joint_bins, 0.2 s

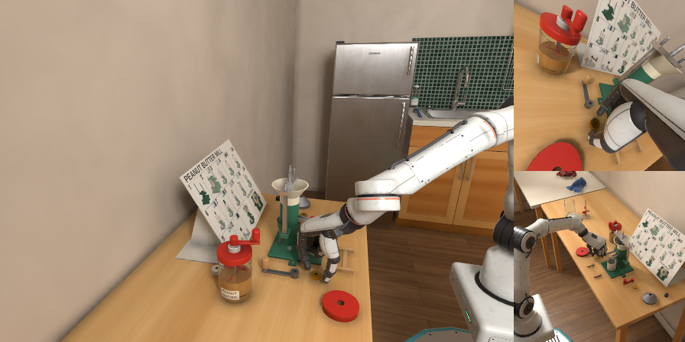R joints -34 13 102 -60 67 71, 604 223 27, 0 0 -100, 82 -57 0, 25, tips 21 34 177, 21 98 178, 9 62 106, -14 57 94, -30 55 85. Torso joints 305. Base. Camera 545 945 568, 28 -90 -34, -96 -29 -1

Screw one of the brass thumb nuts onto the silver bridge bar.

128 129 129 128 127 129 46 128 128 128 128 128 128 128 128 128 128 128 128 128 128 128 128 128 128 128
